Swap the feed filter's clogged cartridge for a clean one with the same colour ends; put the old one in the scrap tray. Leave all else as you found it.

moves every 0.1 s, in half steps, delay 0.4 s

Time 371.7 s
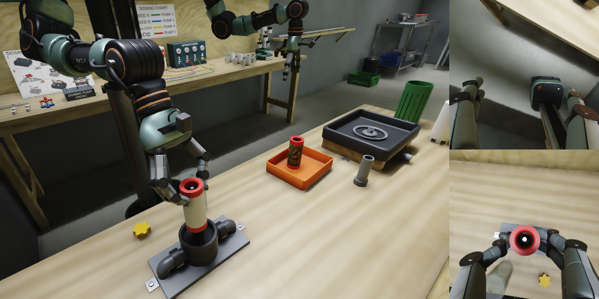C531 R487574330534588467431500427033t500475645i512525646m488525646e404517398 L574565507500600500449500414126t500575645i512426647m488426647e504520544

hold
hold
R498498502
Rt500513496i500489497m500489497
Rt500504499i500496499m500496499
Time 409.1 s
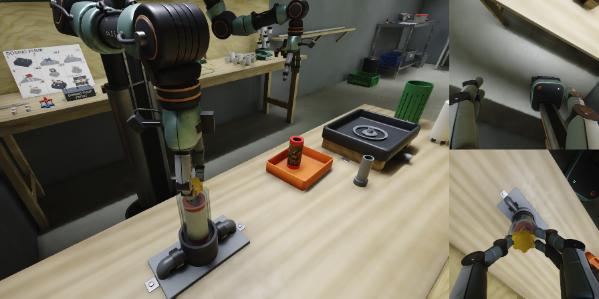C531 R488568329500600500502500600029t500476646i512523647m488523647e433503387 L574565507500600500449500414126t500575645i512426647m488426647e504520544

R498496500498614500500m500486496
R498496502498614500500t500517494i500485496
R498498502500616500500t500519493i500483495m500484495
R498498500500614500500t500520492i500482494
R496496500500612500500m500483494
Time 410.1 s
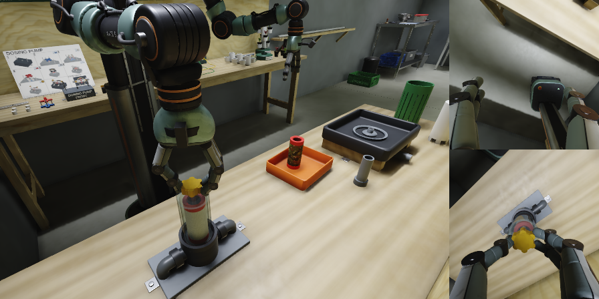C531 R488568329500600500600500496028t500477645i512522647m488522647e433503387 L574565507500600500449500414126t500575645i512426647m488426647e504520544

R496498502500616502500
R496498502500614502500
R498496504500614500500
R498498504500614500500
R498498504500612500500
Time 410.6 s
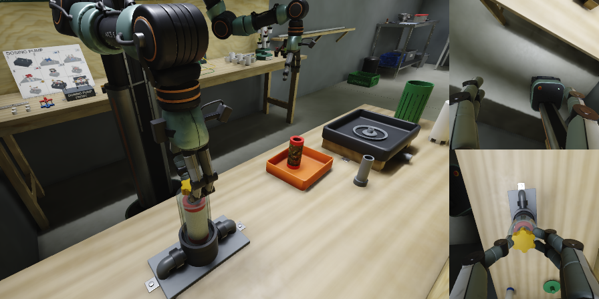C531 R488568329501600500549500413027t500477645i512522647m488522647e433503387 L574565507500600500449500414126t500575645i512426647m488426647e504520544

R498496504500614500500
R498498504500614500500
R498498502500614500500
R498496504500614500500
R498498504500616500500
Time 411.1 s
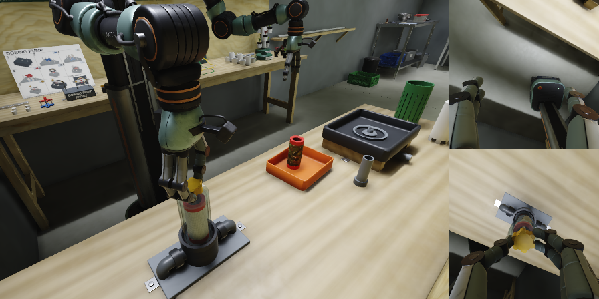C531 R488569329500600500444500417027t500477645i512522647m488522647e433503387 L574565507500600500449500414126t500575645i512426647m488426647e504520544

R498498502500614500500
R498496502500616500500
R498498502500592500500
R498498502500548500500
hold
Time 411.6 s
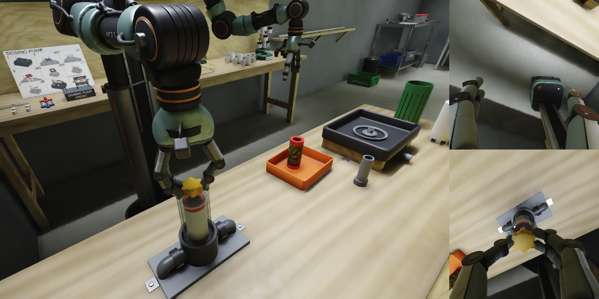C531 R488569329500600500400500492027t500477645i512522647m488522647e433503387 L574565507500600500449500414126t500575645i512426647m488426647e504520544

hold
Rt500516494i500486496m500487496
Rt500505499i500495499m500496499
Rt500499500i500501500m500501500
Rt500498500i500502500m500502500
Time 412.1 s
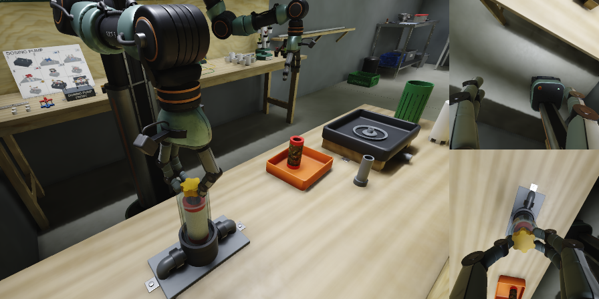C531 R488569329499600500414499552027t500477645i512522647m488522647e433503387 L574565507500600500449500414126t500575645i512426647m488426647e504520544

Rt500497500i500503500m500503500
Rt500496500i500504500m500504500
Rt500492500i500508500m500507500
Rt500494500
hold
R498496502
R498496502498492500500
R498496502498456498500
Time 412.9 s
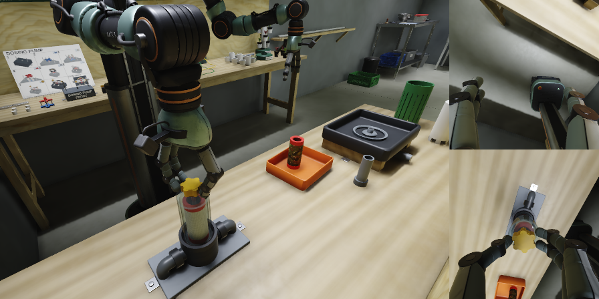C531 R488569329500600500414499552039t500471646i512527647m488527647e433503387 L574565507500600500449500414126t500575645i512426647m488426647e504520544

R498498504500416498500
R498498502500392500500
R498498502500384500500
R500496502500384500500
R498496502500386500500
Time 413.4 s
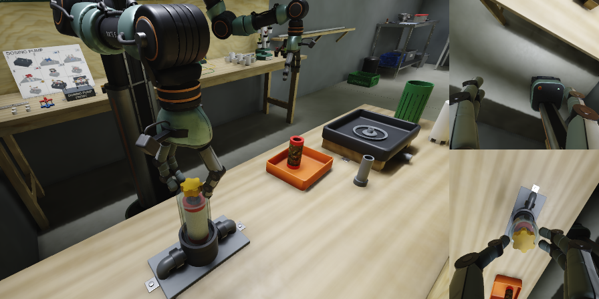C531 R488569329500600500409500541047t500468646i512532647m488531647e433503387 L574565507500600500449500414126t500575645i512426647m488426647e504520544

R498496502500388500500
R498498502500384500500
R498498502500386500500
R498498502500386500500
R498496502500388500500
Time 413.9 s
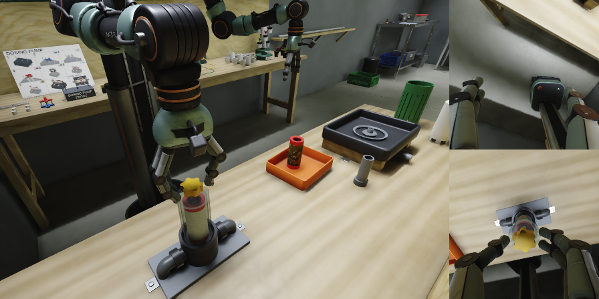C531 R488568329500600500415500448047t500468646i512532647m488531647e433503387 L574565507500600500449500414126t500575645i512426647m488426647e504520544

R498496502500386500500
R498496502500386498500
R498498502500386498500
R498498502500386500500
R498498502500388500500
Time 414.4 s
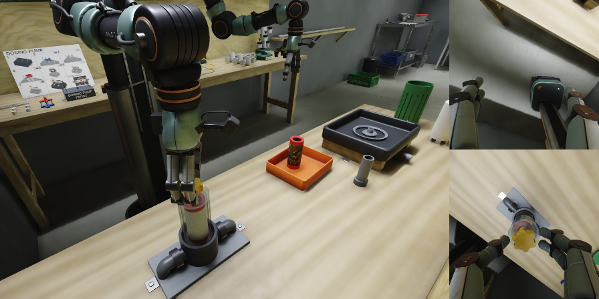C531 R488568329500600500510500400047t500468646i512532647m488531647e433503387 L574565507500600500449500414126t500575645i512426647m488426647e504520544

R498496502500386500500
R498496502500386500500
R498496502500384500500
R498498502500388500500
R498498502500386500500
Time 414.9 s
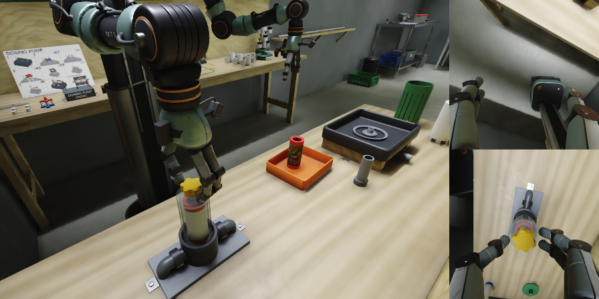C531 R488568329500600500584500446047t500468646i512532647m488531647e433503387 L574565507500600500449500414126t500575645i512426647m488426647e504520544

R498498502500386500500
R498496502500386500500
R498498502500386500500
R498498502500386500500
R498498502500394498500
